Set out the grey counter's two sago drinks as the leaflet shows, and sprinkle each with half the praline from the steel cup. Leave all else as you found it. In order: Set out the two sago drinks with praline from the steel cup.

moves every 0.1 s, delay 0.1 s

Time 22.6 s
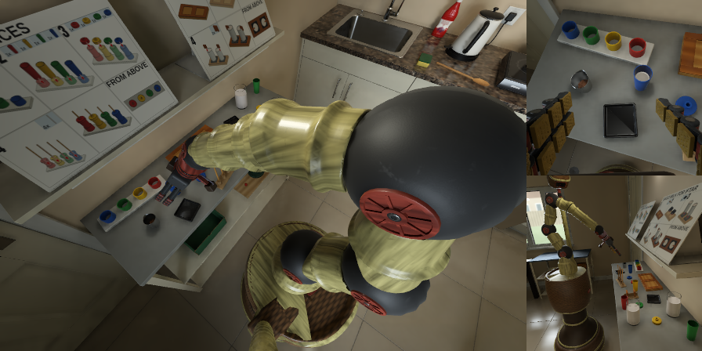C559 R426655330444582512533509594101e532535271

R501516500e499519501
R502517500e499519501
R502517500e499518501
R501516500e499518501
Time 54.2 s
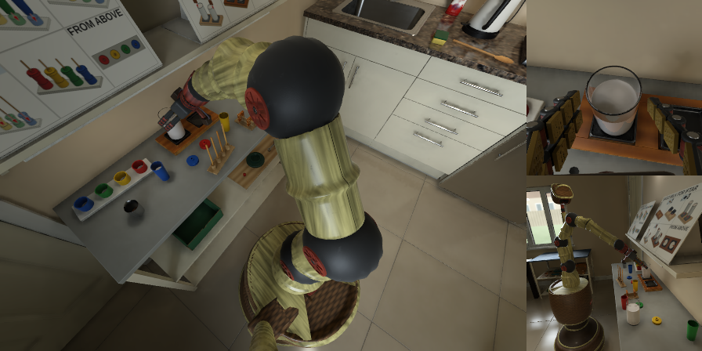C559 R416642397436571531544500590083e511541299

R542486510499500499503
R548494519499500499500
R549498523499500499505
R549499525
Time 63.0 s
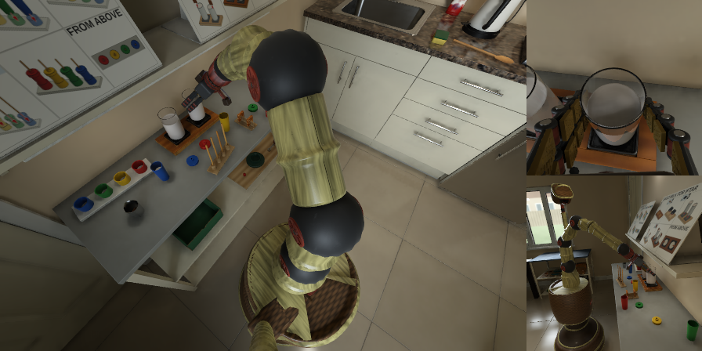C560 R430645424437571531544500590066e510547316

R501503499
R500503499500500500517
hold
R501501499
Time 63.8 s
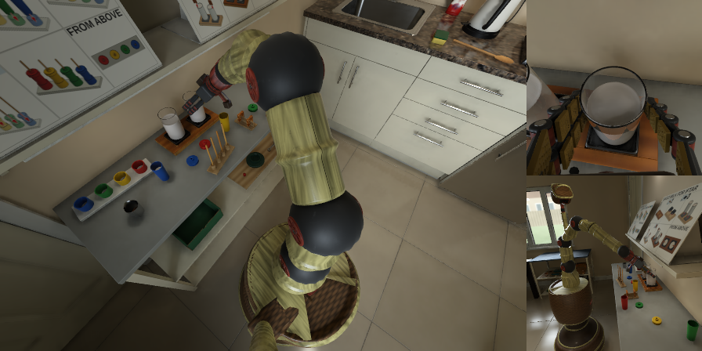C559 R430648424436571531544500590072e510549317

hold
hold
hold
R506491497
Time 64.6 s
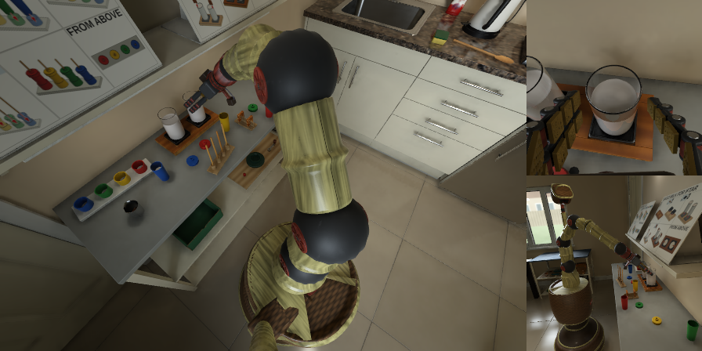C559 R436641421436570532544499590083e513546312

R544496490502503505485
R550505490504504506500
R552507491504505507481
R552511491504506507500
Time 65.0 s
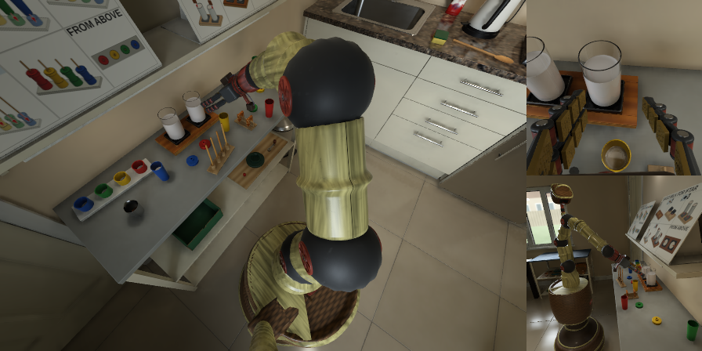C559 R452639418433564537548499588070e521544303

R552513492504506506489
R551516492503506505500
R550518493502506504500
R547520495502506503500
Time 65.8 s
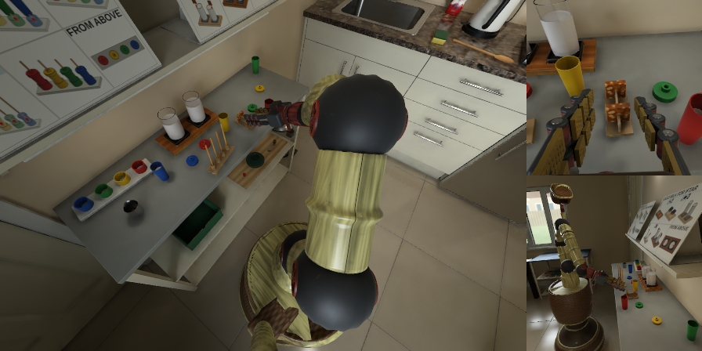C559 R491653413432551553562500579051e530550297

hold
R499499499
hold
hold
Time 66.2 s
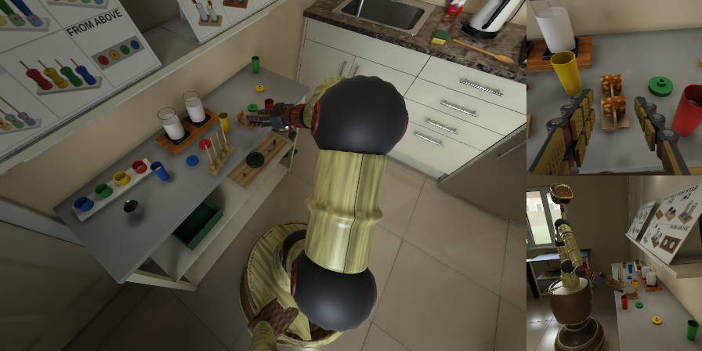C559 R494655413433551554563500578051e531551297

hold
hold
R500498498
hold
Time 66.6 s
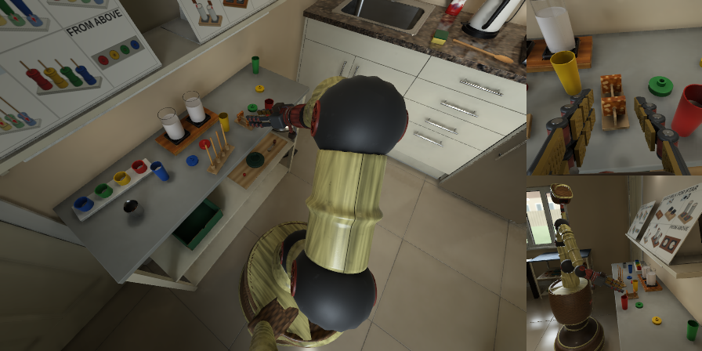C559 R494655413433551554563500578051e531551297

hold
hold
R494503504500499500500
R488508508500498499500
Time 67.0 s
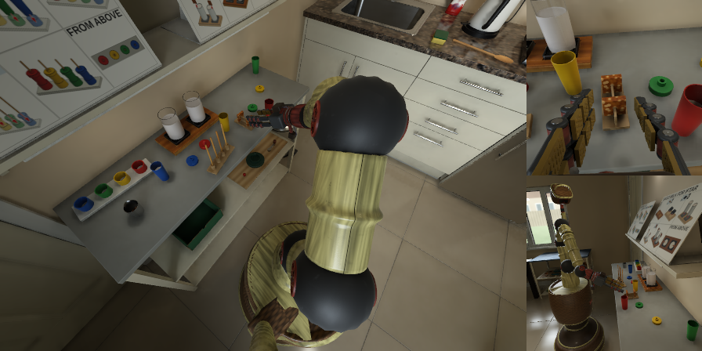C559 R494655413433551554563500578051e531551297

R484512511500498499500
R485512511500498500500
R489508507
R495504503500500500481
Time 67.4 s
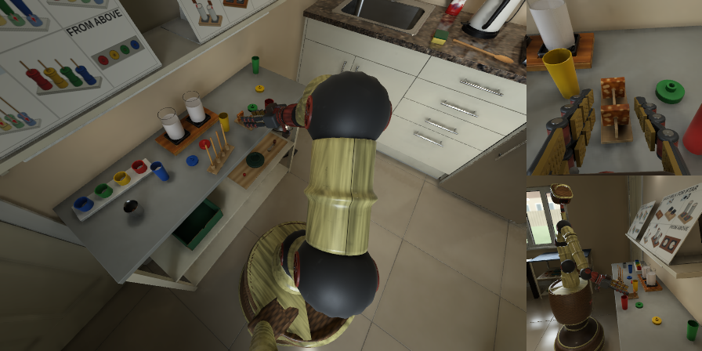C559 R487661417432552551560500580051e530554304

R497502500
R498501500
hold
hold
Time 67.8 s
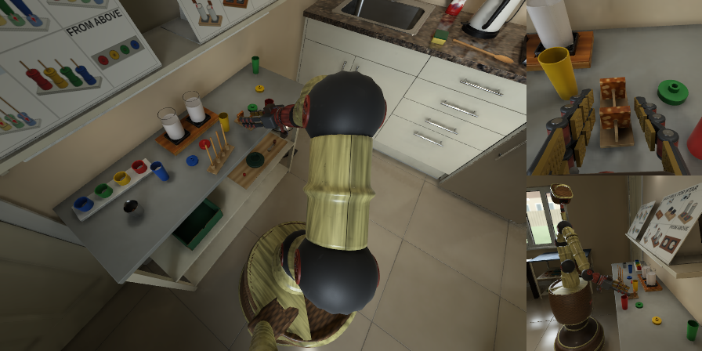C559 R486662418432552552560500580050e530555306

hold
hold
hold
hold
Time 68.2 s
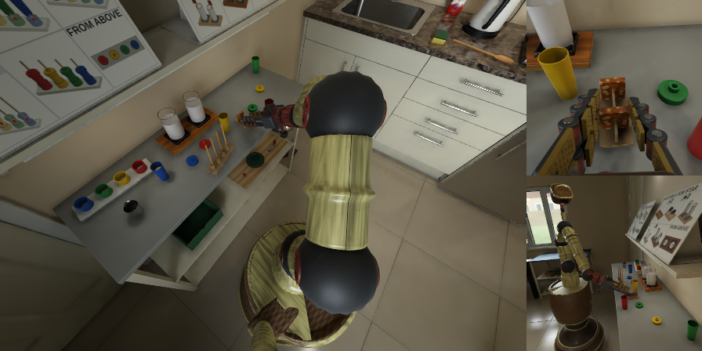C559 R486662418432552552560500580034e530555306

R500493499501500500497
R500488499
R500484499
R499481499
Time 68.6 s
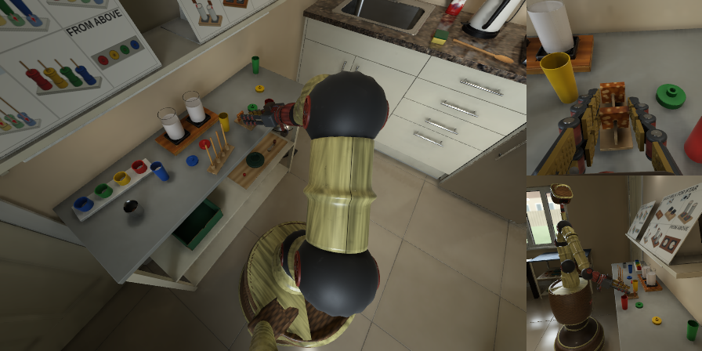C559 R486659418432552552561499580034e530554305

R495473501501501502500
R488466503502501504500
R478462506503501504500
R468463509502502503500
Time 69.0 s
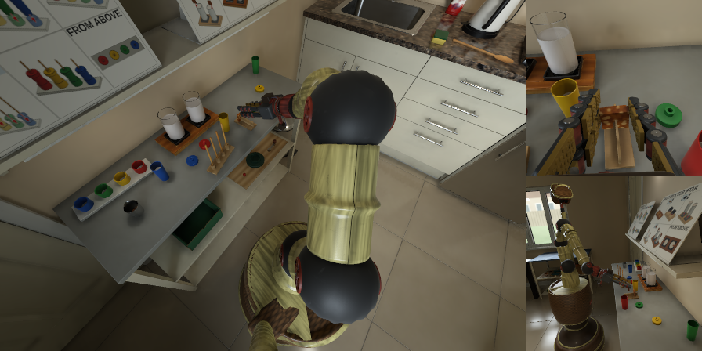C559 R483648420431548554562500579034e529551300

R461467509
R458471509501501500500
R457474509500501499500
R455477509499501499500
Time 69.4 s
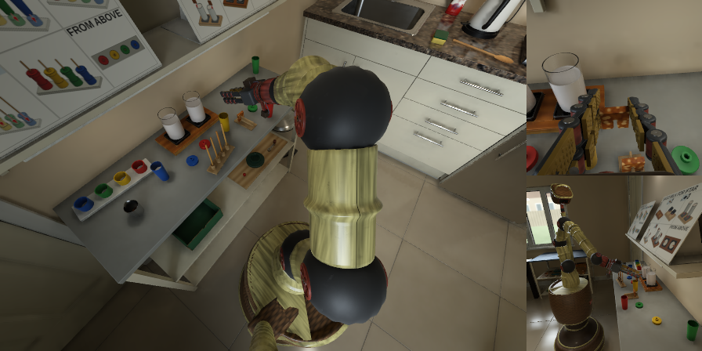C559 R466635425432547556563500577034e525548297

R454481508499501499500
R454484508499501498500
R455489507499501498500
R458493507499501499500
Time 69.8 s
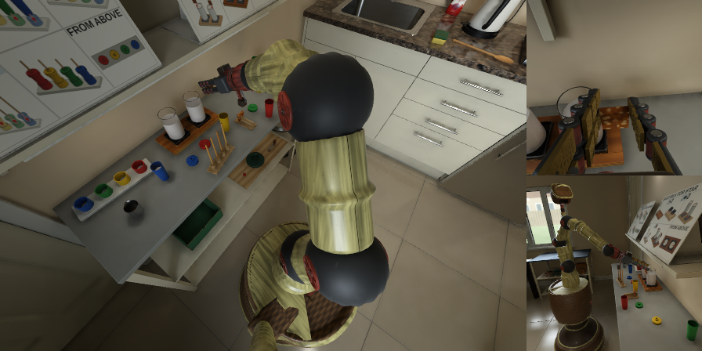C559 R448629428434550556564500577034e520546300

R470500504499500499500
R482503502
R493503500
hold
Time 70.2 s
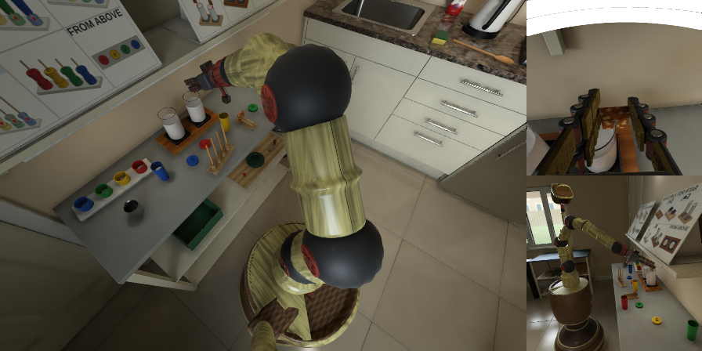C559 R435628430435552556565499576034e516546304

hold
hold
hold
hold
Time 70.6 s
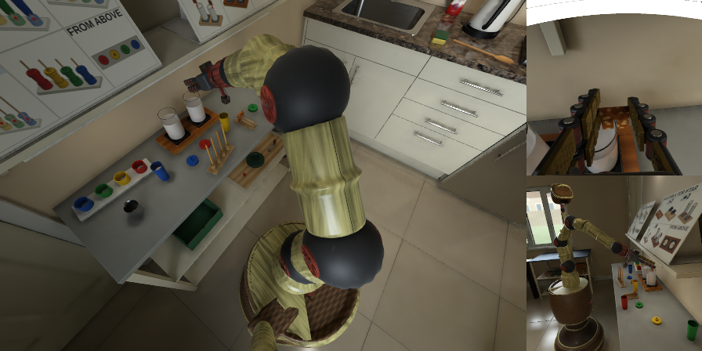C559 R434629430435552556565499576034e515546305

R501499500
R502499500
hold
hold
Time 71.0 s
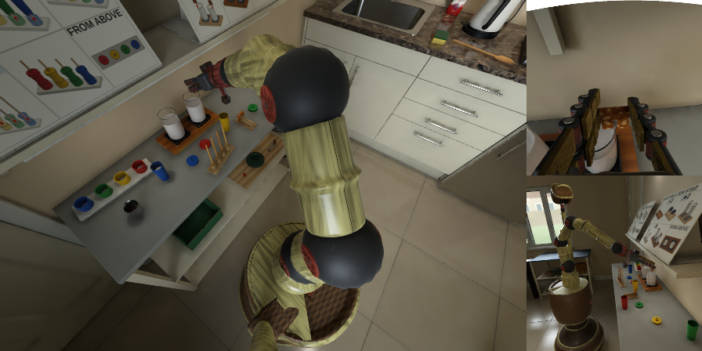C559 R434629431435552556565500576034e515547305

hold
R499502500
R498506501500499501500
R498509500499498501500
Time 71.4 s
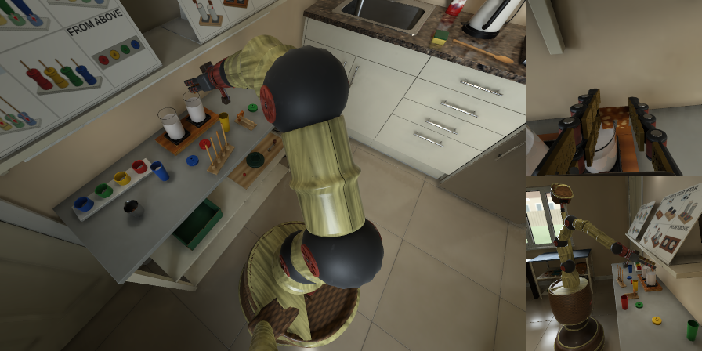C559 R434630431435552555565500576034e515547305

R500508500
R501507499
R501507499
R500505499
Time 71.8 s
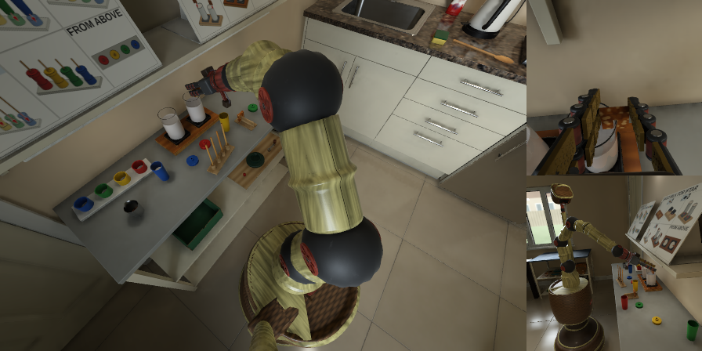C559 R434634431433552554563501577034e514549307

R500504499
hold
hold
hold
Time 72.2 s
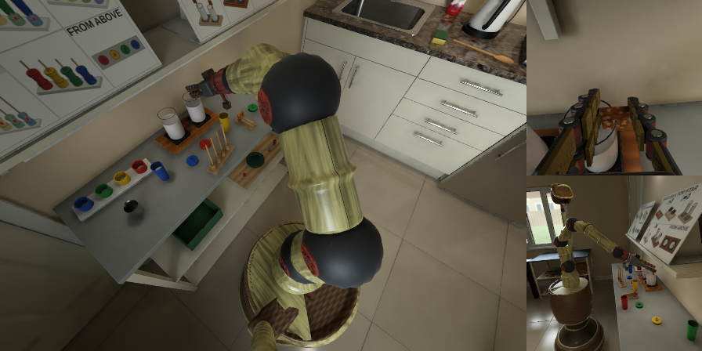C559 R433636431433551554563501577034e514550308

R501500499500500500513
hold
hold
hold
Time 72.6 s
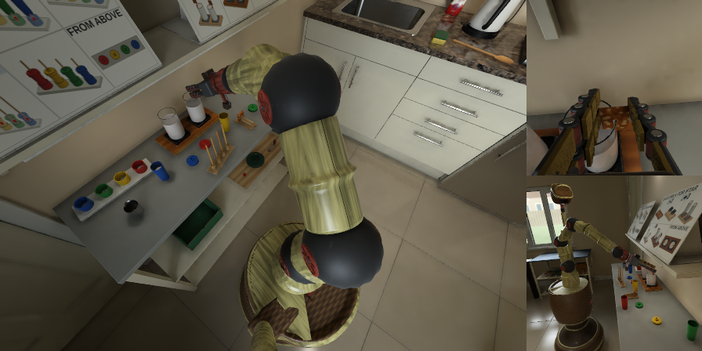C559 R433636431433551554563501577034e514550308

hold
hold
hold
hold
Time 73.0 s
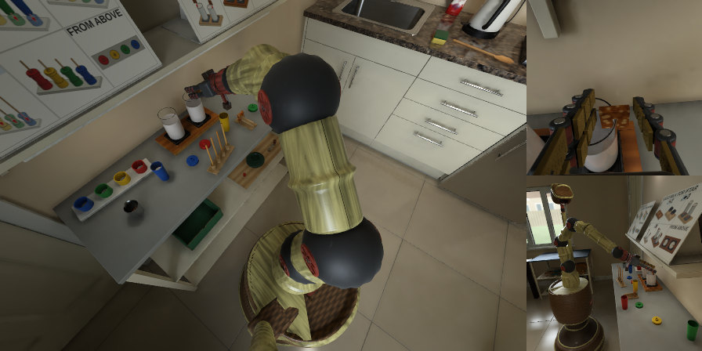C559 R434636431433551554563501577047e514550308

hold
hold
R505492495
R512486491
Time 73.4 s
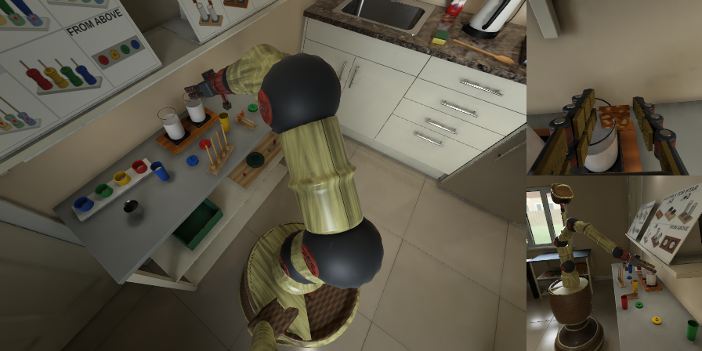C559 R434636431433552554563501577047e514550308

R525483488501499500500
R535487489
R543500494500497500500
R548513498500496500503
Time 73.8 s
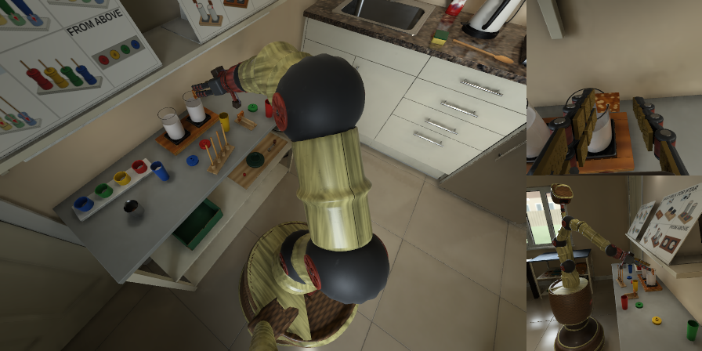C559 R443631427433551554563500578047e519547301

R549523500500496500500
R548526499499496499504
R545528496499495498500
R544530493499495497500
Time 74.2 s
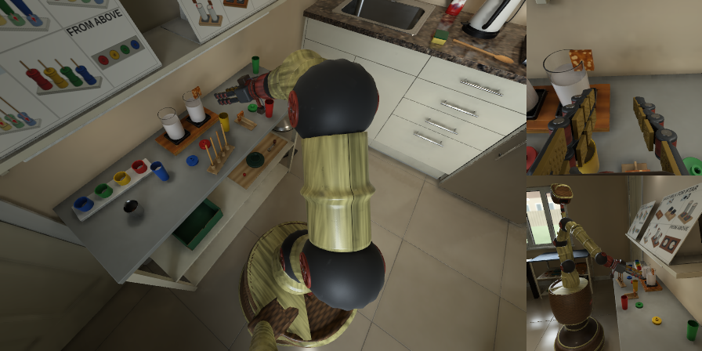C559 R465640426429551549557500582050e524549303

R540531490498496497500
R535529489498497497500
R526523490499497497500
R516516492499498498500
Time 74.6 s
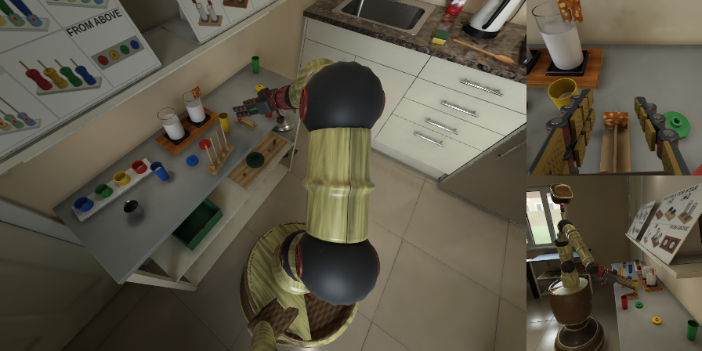C559 R481653422429555544552500585051e528553307

R507507495
hold
hold
hold
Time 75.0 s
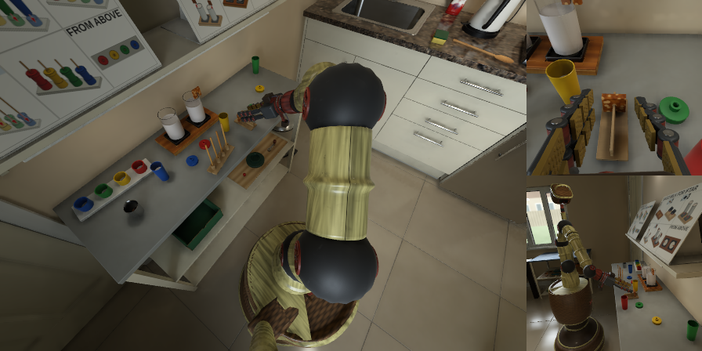C559 R484656421429556542551500586051e530554308

hold
hold
R500498498
hold
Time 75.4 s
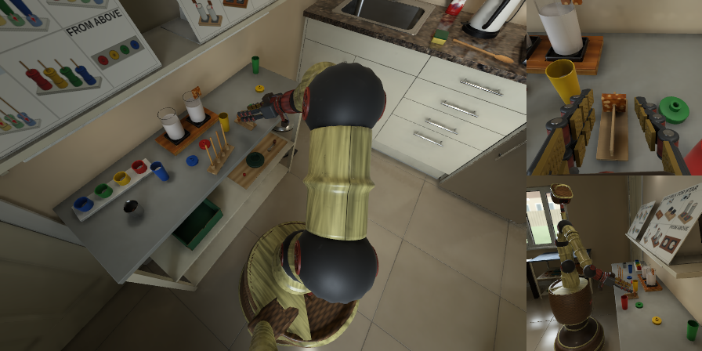C559 R484656421429556542551500586051e530554309

hold
hold
R494503502
R488508505
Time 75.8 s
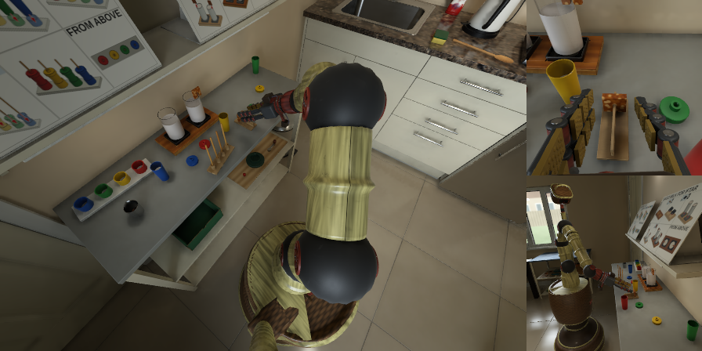C559 R484656421429556542551500586051e530554308

R485512507
R486512507500501500500
R490509504
R495504502501500500480
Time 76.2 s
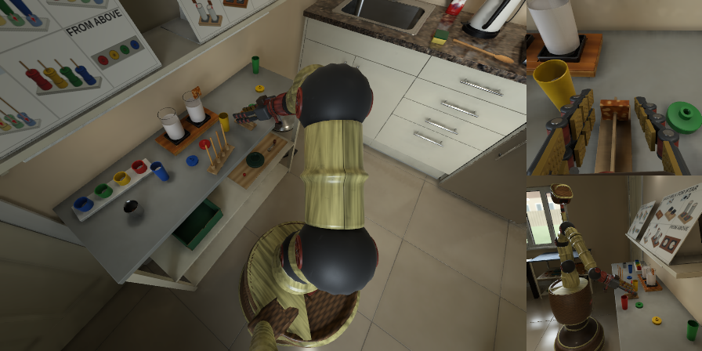C559 R478662424429556542551500586051e528557313

R498501501
R498501500
hold
hold
